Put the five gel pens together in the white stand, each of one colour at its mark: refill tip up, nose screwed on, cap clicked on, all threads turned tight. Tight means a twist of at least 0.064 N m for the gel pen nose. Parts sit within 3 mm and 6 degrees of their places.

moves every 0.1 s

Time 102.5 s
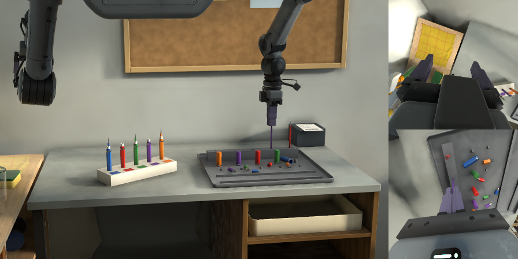C513 R567616748500600500514500401005e581494697 L360570719476590537594512531094e392561620

R499465499
R493457498e514474492
R485452495e513473492
R472453491e510477493
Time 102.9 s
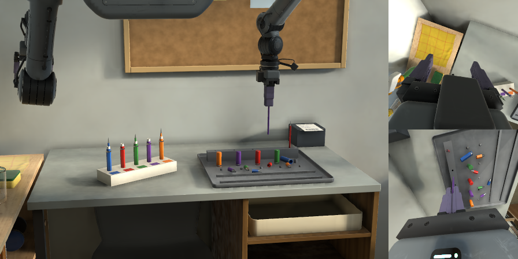C513 R563596747500600501514501401005e588483693 L360570719476590537594512531094e392561620

R462457487e505481498
R454463485e499484502
R449470484
R445477482499499500500
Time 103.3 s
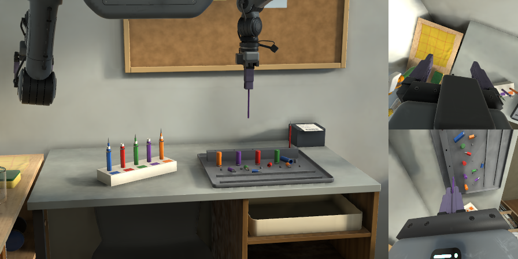C513 R542581740500600501514501401005e588476693 L360570719476590537594512531094e392561619

R444481481
R443485481e478494520
R442489481e470493524
R442492481
